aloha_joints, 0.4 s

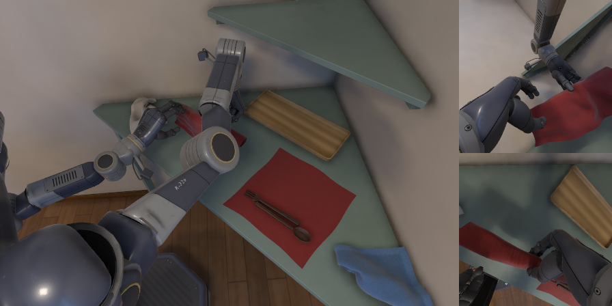R joints -16 79 -46 19 49 -99 31, 555 36 122, -70 1 -71, 71 -1 -70, 17, tips 13 22 125, 25 53 126, 7 55 126, -10 43 56, -22 42 51. L joints -28 -20 3 113 81 25 -82, 480 120 150, 87 -1 -50, -50 0 -87, 50, tips 15 -14 124, 23 -79 126, 6 -80 125, -10 -41 66, -21 -39 60. Torso joints 553. Base. Camera 158 -403 776, 42 42 -81, 66 -75 -5
[-0.489, -0.346, 0.046, 1.974, 1.412, 0.443, -1.438, 0.52, 0.015, -0.014, 0.124, 0.023, -0.079, 0.126, 0.006, -0.080, 0.125, -0.010, -0.041, 0.066, -0.021, -0.039, 0.060, -0.285, 1.382, -0.807, 0.330, 0.856, -1.727, 0.540, 0.18, 0.013, 0.022, 0.125, 0.025, 0.053, 0.126, 0.007, 0.055, 0.126, -0.010, 0.043, 0.056, -0.022, 0.042, 0.051, 0.553, 0.000, 0.000, 0.000]

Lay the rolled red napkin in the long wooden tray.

[-0.487, -0.311, 0.021, 1.952, 1.435, 0.461, -1.475, 0.52, 0.015, -0.014, 0.124, 0.023, -0.079, 0.126, 0.006, -0.080, 0.125, -0.010, -0.041, 0.066, -0.021, -0.039, 0.060, -0.285, 1.382, -0.807, 0.330, 0.857, -1.728, 0.539, 0.02, 0.016, 0.043, 0.120, 0.022, 0.043, 0.123, 0.006, 0.046, 0.122, -0.010, 0.043, 0.056, -0.021, 0.042, 0.051, 0.553, 0.000, 0.000, 0.000]
